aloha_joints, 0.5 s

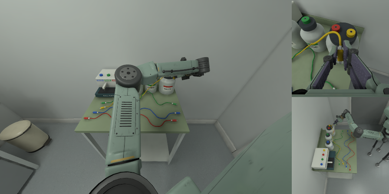R joints 19 110 94 85 -58 -90 87, 678 -541 206, 77 -16 -61, -20 -98 0, 13. Torso joints 618. Base. Head -30 41. Camera 229 -42 556, 65 -38 -66, -50 -87 0
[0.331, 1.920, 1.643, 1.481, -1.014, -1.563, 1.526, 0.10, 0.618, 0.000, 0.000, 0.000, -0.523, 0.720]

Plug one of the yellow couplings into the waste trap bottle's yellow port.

[0.211, 1.857, 1.726, 1.698, -0.376, -1.380, 1.401, 0.00, 0.617, 0.000, 0.000, 0.000, -0.523, 0.720]
